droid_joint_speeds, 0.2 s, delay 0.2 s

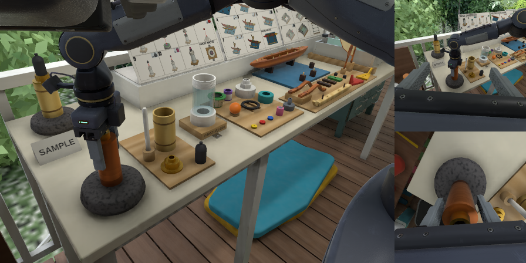R joints -3 73 29 57 -51 69 -166, 608 -32 113, 0 0 -100, 44 -90 0, 60. L joints 21 -23 -4 136 68 56 62, 352 181 444, 69 -67 -27, -71 -71 -4, 110. Torso joints 580. Camera 198 246 456, 47 -71 -53, -83 -56 2

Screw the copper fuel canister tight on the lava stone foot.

[-0.01, -0.01, -0.01, 0.02, -0.01, -0.02, 0.03, 0.81, 0.00, 0.00, 0.00, 0.00, 0.00, 0.00, 0.00, 0.00, 0.000]
